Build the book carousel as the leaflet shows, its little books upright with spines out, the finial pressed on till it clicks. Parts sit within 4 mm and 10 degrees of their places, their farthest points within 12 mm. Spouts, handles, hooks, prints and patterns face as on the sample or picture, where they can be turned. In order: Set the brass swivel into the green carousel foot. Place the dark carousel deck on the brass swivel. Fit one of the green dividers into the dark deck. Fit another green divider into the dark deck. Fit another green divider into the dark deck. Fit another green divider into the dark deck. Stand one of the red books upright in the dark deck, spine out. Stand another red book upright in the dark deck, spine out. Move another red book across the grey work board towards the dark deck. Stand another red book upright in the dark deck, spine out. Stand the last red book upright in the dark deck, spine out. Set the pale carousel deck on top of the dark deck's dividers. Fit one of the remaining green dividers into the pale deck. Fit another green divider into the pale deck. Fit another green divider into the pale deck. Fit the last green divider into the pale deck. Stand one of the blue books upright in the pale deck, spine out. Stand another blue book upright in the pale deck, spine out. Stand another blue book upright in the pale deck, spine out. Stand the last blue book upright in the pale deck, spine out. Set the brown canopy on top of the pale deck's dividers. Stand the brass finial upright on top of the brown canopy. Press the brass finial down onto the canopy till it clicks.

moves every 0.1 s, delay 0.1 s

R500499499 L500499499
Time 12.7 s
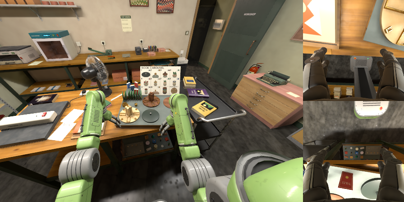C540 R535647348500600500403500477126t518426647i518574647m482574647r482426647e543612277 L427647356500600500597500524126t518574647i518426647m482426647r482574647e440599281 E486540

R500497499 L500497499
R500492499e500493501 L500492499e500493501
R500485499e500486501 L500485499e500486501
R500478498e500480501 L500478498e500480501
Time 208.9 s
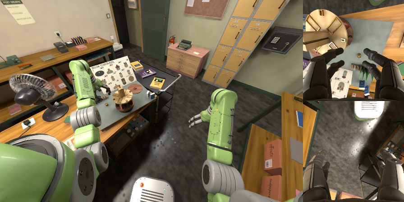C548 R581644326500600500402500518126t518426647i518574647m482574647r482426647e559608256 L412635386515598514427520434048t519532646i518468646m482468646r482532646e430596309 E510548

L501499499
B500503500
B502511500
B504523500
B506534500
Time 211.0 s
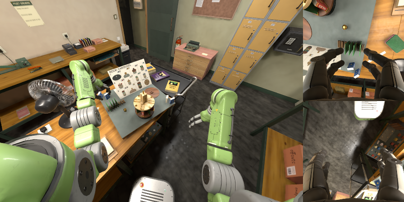C548 R581644326500600500402500518126t518426647i518574647m482574647r482426647e559608257 L412635386515598514427520434048t519532646i518468646m482468646r482532646e430596309 E510548

hold
hold
hold
L500504499t500499500i500501500m500501500r500499500
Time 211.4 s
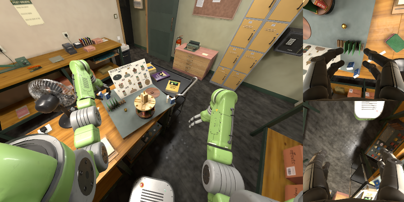C548 R581644326500600500402500518126t518426647i518574647m482574647r482426647e559608256 L412635386515598514427520434048t519532646i518468646m482468646r482532646e430596308 E510548

L496513501t500494500i500507500m500507500r500493500
L492525502t500489500i500512500m500512500r500489500
L490533503t500489500i500511500m500512500r500489500
L491536503501499500500t500489500i500511500m500512500r500489500
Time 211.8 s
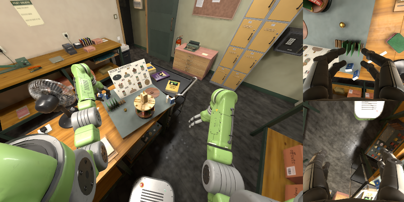C548 R581644326500600500402500518126t518426647i518574647m482574647r482426647e559608256 L409643387515598513427520434033t519524646i518475646m482476646r482525646e429598309 E510548

L493532503t500498499i500504499m500504499r500496499
L496525501t500488496i500518493m500518493r500482494
L498518499t500497500i500503500m500503500r500497500
L500512498t500499502i500501502r500499502
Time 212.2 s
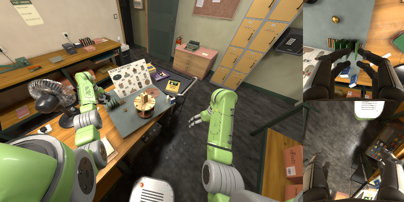C548 R581644326500600500402500518126t518426647i518574647m482574647r482426647e559608256 L407657389515598514428521434006t519512644i518490643m482491643r482510643e428605309 E510548

L501508498t500500501i500501501m500501501r500498501
L501505499t500486494i500520491m500520491r500479491
L500504499t500496499i500505499m500505499r500495499
Lt500504502i500494503m500493503r500506503
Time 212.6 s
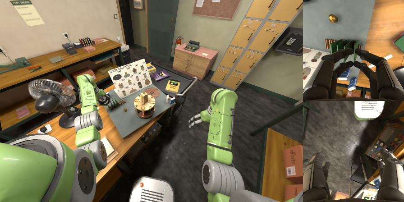C548 R581644326500600500402500518126t518426647i518574647m482574647r482426647e559608256 L406660389515598514428521434000t519508643i518495642m482495643r482506643e428607309 E510548

Lr500508503
hold
hold
hold
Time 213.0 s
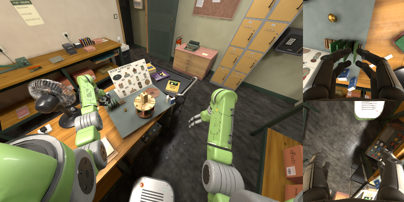C548 R581644326500600500402500518126t518426647i518574647m482574647r482426647e559608256 L406660389515598514428521434012t519514646i518486647m482486647r482514647e428607309 E510548

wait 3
L501499499
L501499500
hold
L501499499
hold
hold
L500503498
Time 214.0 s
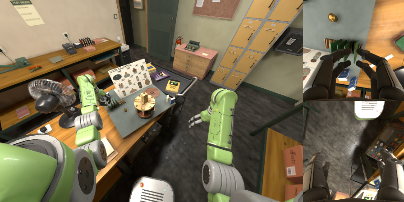C548 R581644326500600500402500518126t518426647i518574647m482574647r482426647e559608256 L406660389515598514428521434012t519514646i518486647m482486647r482514647e428607309 E510548

L500507499500500499500
L500509499
L499509499
L500509499
